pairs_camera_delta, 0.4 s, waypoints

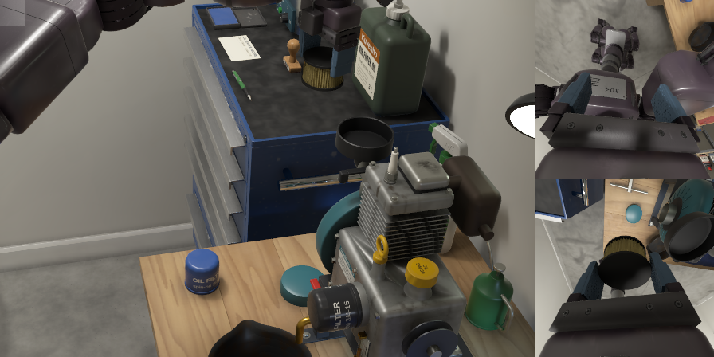R 96 -201 1313, -5 80 60, 59 51 -63, 71. L -467 -317 1140, -5 80 60, 87 34 -37, 94. Camera 1907, 5 -80 -60

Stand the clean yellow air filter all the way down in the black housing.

R: position x=+51 y=+58 z=-69 rotation rx=+0.0 ry=+0.3 rz=+0.2 grip=-3 | L: position x=+0 y=+0 z=+0
